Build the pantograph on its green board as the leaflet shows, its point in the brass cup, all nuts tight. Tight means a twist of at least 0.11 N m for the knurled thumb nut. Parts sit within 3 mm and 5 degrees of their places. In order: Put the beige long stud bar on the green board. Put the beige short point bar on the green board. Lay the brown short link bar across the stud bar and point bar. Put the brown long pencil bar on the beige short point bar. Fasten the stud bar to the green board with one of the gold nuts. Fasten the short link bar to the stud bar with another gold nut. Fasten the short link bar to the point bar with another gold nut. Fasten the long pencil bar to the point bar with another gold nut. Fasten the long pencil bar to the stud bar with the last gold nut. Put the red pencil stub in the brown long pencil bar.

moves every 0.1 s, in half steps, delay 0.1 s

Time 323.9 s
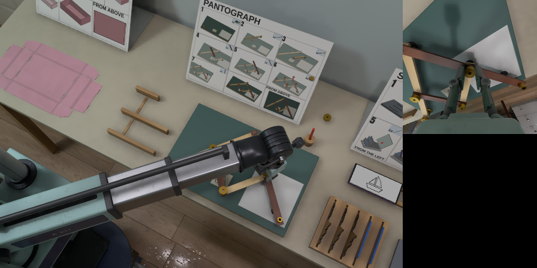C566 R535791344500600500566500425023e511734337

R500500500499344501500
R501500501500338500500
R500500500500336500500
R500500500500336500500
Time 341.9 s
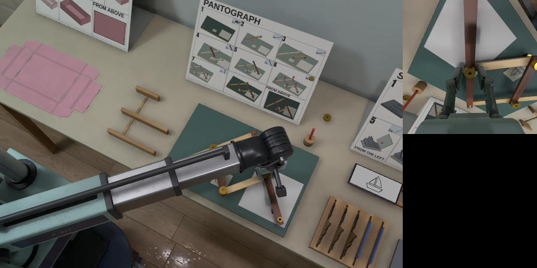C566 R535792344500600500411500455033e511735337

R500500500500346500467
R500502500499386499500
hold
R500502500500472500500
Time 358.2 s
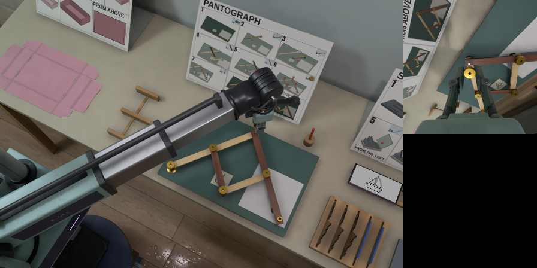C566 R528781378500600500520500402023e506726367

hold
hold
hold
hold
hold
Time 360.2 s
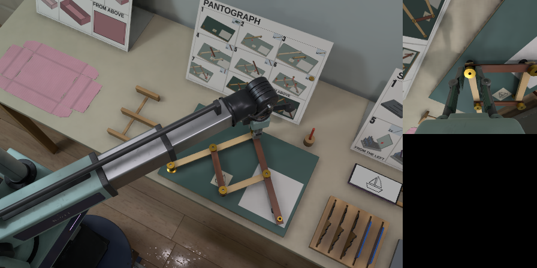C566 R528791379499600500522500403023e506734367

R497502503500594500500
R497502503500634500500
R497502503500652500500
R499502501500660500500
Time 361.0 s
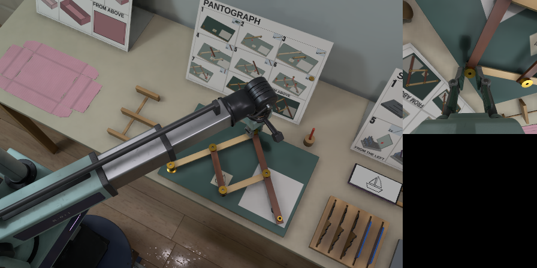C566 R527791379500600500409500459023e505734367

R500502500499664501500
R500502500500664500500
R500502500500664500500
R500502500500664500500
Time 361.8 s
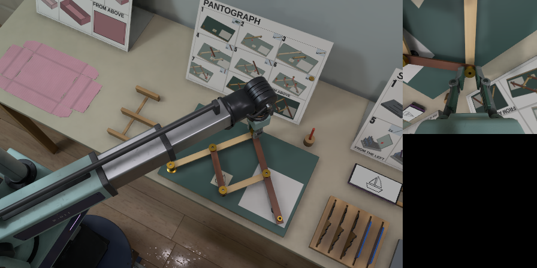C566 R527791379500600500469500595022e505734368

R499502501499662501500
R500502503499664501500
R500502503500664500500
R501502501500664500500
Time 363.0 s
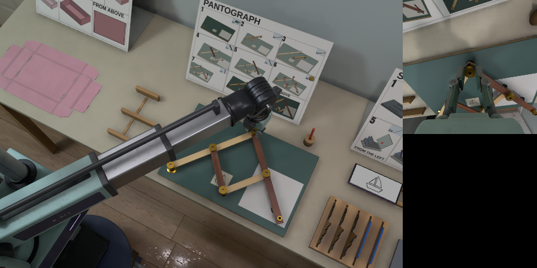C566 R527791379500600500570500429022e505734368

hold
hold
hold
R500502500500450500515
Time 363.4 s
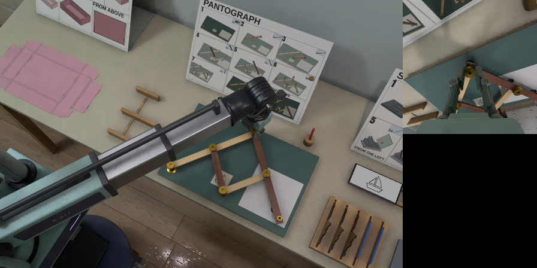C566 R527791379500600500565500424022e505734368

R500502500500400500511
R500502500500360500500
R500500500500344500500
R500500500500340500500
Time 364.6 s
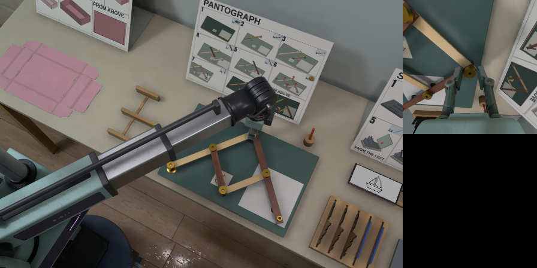C566 R527791379500600500524500597033e505734368

R500500500500336500500
R500500500500336500500
R500500500500336500500
R500500500500336500500
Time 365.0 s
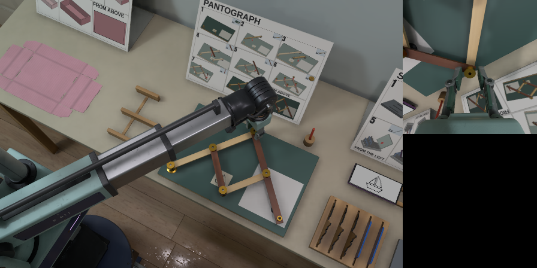C566 R527791379500600500430500572033e505734368

R500500500500336500500
R500500500500336500500
R500500500500338500500
R500500500500338500500
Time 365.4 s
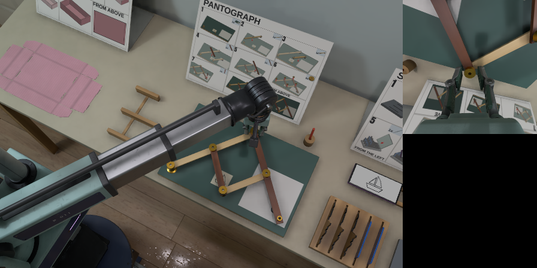C566 R527791379500600500400500501033e505734368

R500500500500336500500
R500500500500336500500
R500500500500344500467
R500500500500386500500
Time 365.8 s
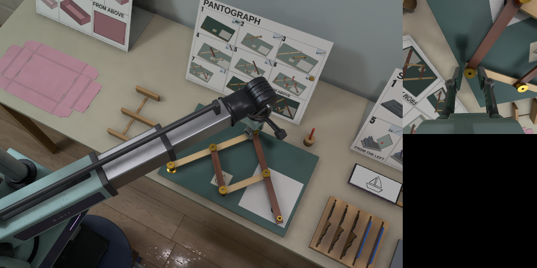C566 R527791379500600500445500416033e505734368

R500502500500442500500
R500502500500522500500
R500502500500588500500
R500502500500632500500
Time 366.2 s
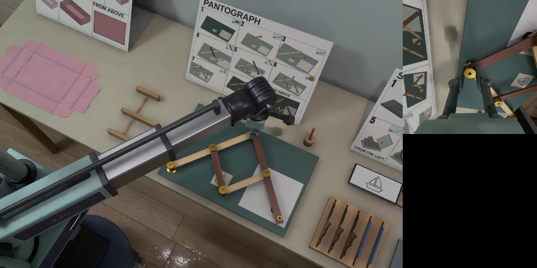C566 R527791379500600500468500405023e505734368

R500502500500652500500
R500502500500660500500
R500502500500662500500
R500502500500664500500
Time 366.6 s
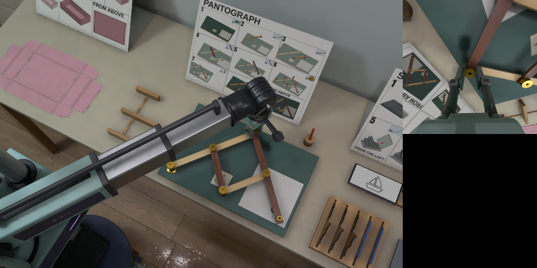C566 R527791379500600500409500458023e505735368

R500502500500664500500
R500502500500664500500
R500502500500664500500
R500502500500664500500
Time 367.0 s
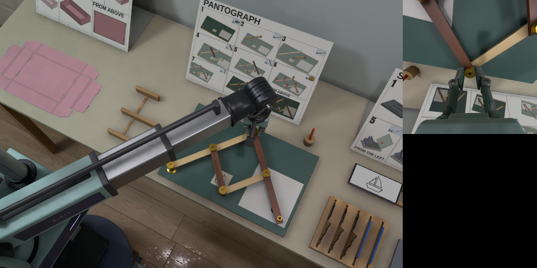C566 R527791379500600500411500545023e505735368

R500502500500664500500
R500502500500664500500
R500502500500664500500
R500500500500664500500
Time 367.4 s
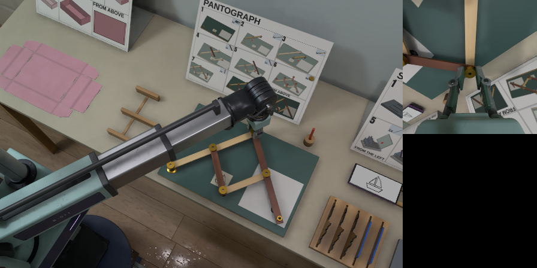C566 R527791379500600500479500598023e505735368

R500500500500664500500
R500500500500664500500
R500500500500664500500
R500500500500664500500
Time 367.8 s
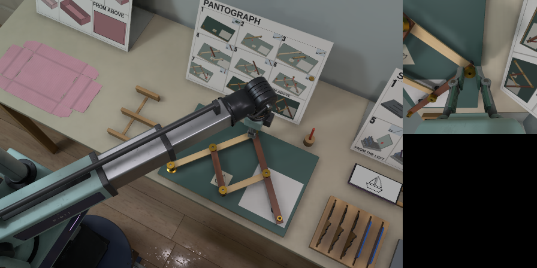C566 R527791379500600500564500577023e505735368

R500500500500664500500
R500500500500664500500
R500500500500656500500
R500500500500614500500
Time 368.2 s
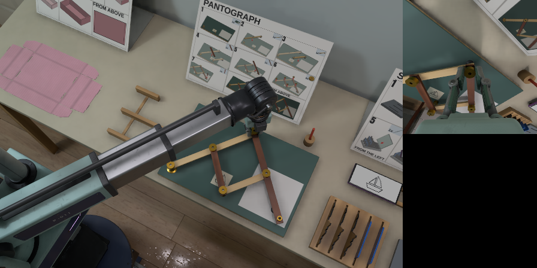C566 R527791379500600500600500498023e505735368

R500500500500566500500
hold
hold
hold
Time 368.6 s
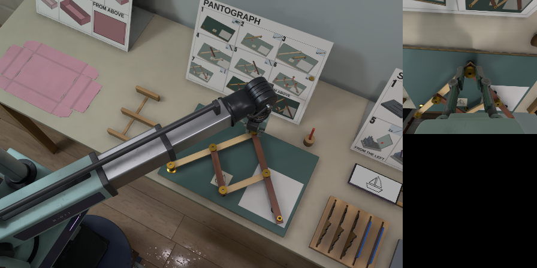C566 R527792379500600500592500461023e505735368

hold
R500500500500450500515
R500500500500400500509
R500500500500362500500
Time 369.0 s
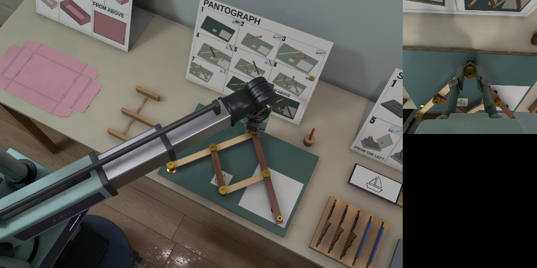C566 R527792379500600500596500471028e505735368

R500500500500346500500
R500500500500340500500
R500500500500336500500
R500500500500336500500
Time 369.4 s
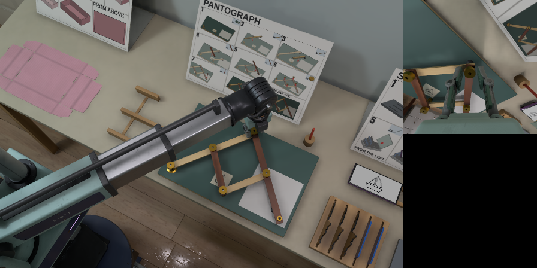C566 R527791379500600500586500552033e505735368

R500500500500336500500
R500500500500336500500
R500500500500336500500
R500500500500336500500
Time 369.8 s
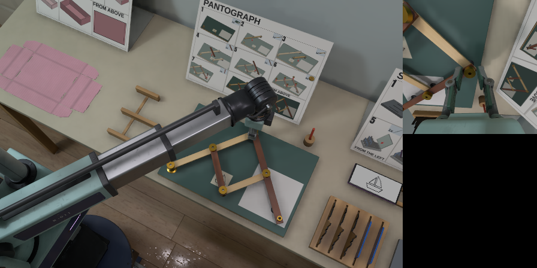C566 R527791379500600500513500599033e505735367

R500500500500336500500
R500500500500336500500
R500500500500336500500
R500500500500336500500
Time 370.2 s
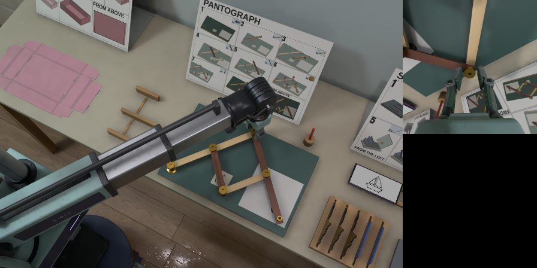C566 R527791379500600500430500572033e505735367

R500500500500338500500
R500500500500338500500
R500500500500336500500
R500500500500336500500
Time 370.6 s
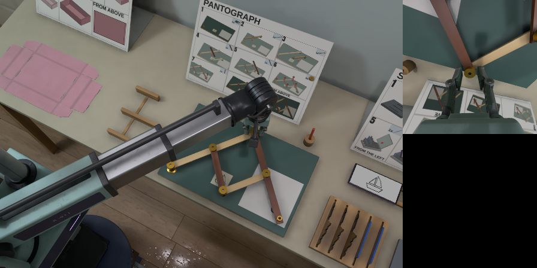C566 R527791379500600500400500491033e505735367

R500500500500336500500
R500500500500336500500
R500500500500344500467
R500502500500386500500
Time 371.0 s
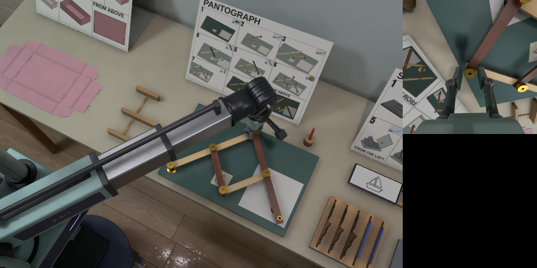C566 R527791379500600500445500416033e506735368

R500502500500442500500
R500502500500522500500
R500502500500588500500
R500502500500632500500
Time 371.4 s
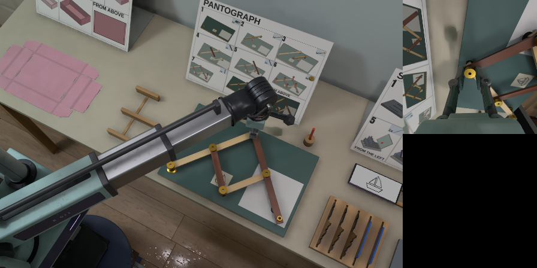C566 R527792379500600500468500405023e506735368

R500502500500652500500
R500502500500660500500
R500502500500664500500
R500502500500664500500
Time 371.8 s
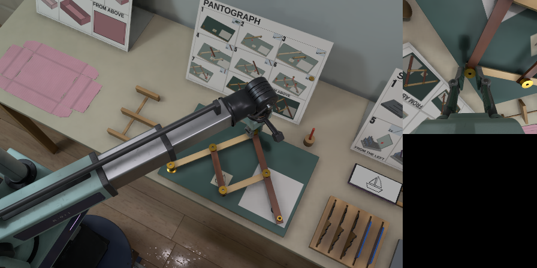C566 R527792379500600500409500458023e505735367

R500502500500664500500
R500502500500664500500
R500502500499664501500
R500502500499664501500
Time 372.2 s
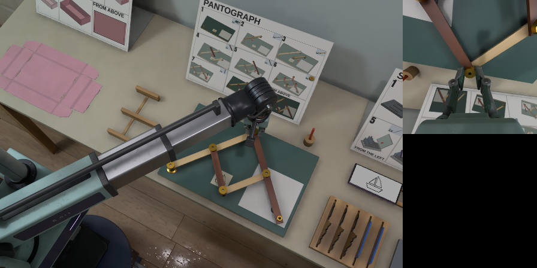C566 R527792379500600500411500545023e505735367

R500502500499664501500
R500502500500664500500
R500502500500664500500
R500502500500664500500
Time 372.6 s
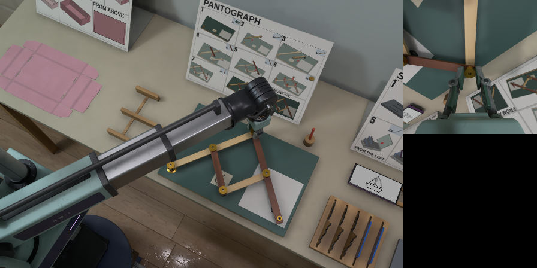C566 R527792379500600500469500595023e505735367

R500502500499664501500
R500502500499664501500
R500502500499664501500
R500502500499664501500
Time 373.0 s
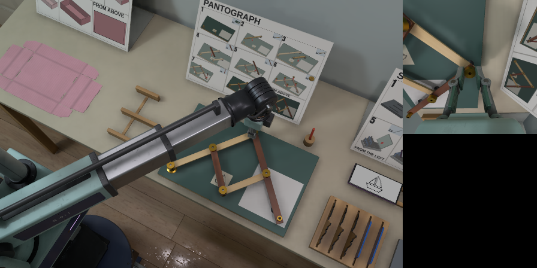C566 R527792379500600500564500577023e505735367

R500502500499664501500
R500502500499664501500
R500502500500664500500
R500502500500664500500
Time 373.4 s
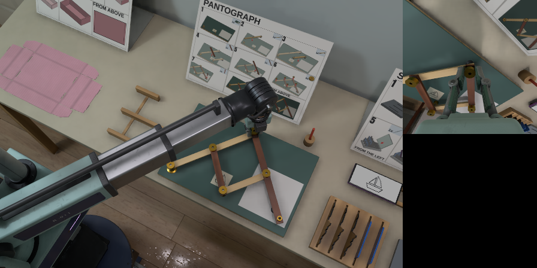C566 R527792379500600500600500498023e505735367

R500500500500656500500
R500500500500614500500
R500500500500566500500
hold
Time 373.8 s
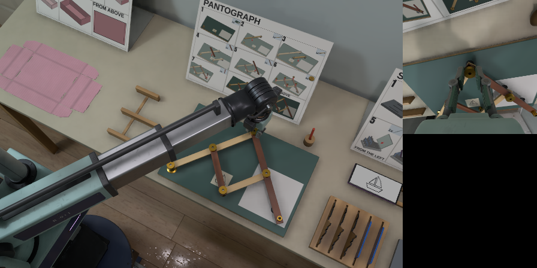C566 R527792379500600500571500429023e505735367

hold
hold
hold
R500500500500450500515
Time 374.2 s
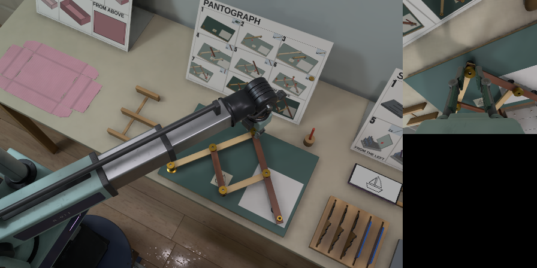C566 R527792379500600500565500424023e505735367

R500500500500400500510
R500500500500360500500
R500500500500346500500
R500500500500340500500
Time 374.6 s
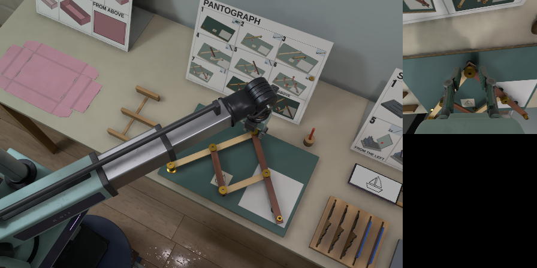C566 R527792379500600500594500466034e505735368

R500500500500338500500
R500500500500336500500
R500500500500336500500
R500500500500336500500
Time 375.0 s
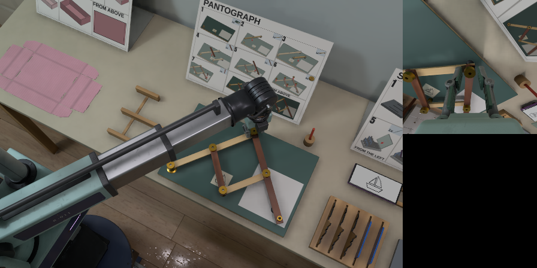C566 R527792379500600500586500551033e505735368

R500500500500336500500
R500500500500336500500
R500500500500336500500
R500500500500336500500
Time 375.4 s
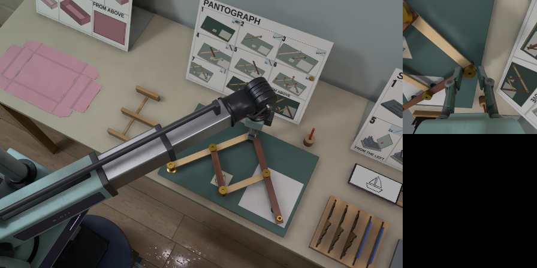C566 R527792379500600500524500597033e505735368

R500500500500336500500
R500500500500336500500
R500502500500336500500
R500502500500336500500
